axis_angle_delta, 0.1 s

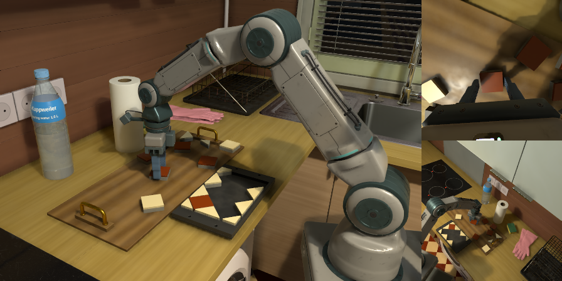R 564 -232 31, -1 0 -100, 3 -100 0, 57. Base. Camera 320 667 559, 10 -90 -43, -99 -12 2

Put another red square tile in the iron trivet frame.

position: 0.0 0.0 0.0; gripper: 3.9
base: 0.0 0.0 0.0
